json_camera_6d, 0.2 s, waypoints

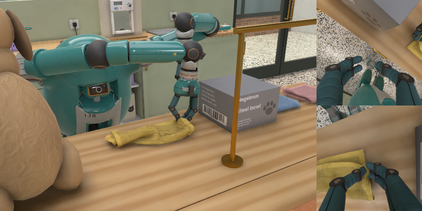R 86 46 1037, -9 93 35, 96 -1 28, 0, tips 0 -14 144, 12 0 146, -12 1 145. L 103 -88 1171, 3 92 38, -51 34 -79, 32, tips 0 25 146, 12 -24 146, -12 -24 146. Camera 463, -3 -93 -38
{"right": {"position": [0.086, 0.046, 1.037], "rotation": [-0.261, -0.360, 0.896, 0.961, -0.008, 0.276], "gripper": 0.000, "thumb": [0.000, -0.014, 0.144], "index": [0.012, 0.000, 0.146], "middle": [-0.012, 0.001, 0.145]}, "left": {"position": [0.103, -0.088, 1.171], "rotation": [0.860, 0.172, -0.480, -0.509, 0.344, -0.789], "gripper": 0.032, "thumb": [0.000, 0.025, 0.146], "index": [0.012, -0.024, 0.146], "middle": [-0.012, -0.024, 0.146]}}

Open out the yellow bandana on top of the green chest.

{"right": {"position": [0.083, 0.014, 0.996], "rotation": [-0.427, -0.344, 0.836, 0.902, -0.102, 0.419], "gripper": 0.000, "thumb": [0.000, 0.010, 0.132], "index": [0.012, -0.020, 0.135], "middle": [-0.012, -0.016, 0.135]}, "left": {"position": [0.102, -0.089, 1.172], "rotation": [0.860, 0.172, -0.480, -0.509, 0.344, -0.789], "gripper": 0.032, "thumb": [0.000, 0.025, 0.146], "index": [0.012, -0.024, 0.146], "middle": [-0.012, -0.023, 0.146]}}
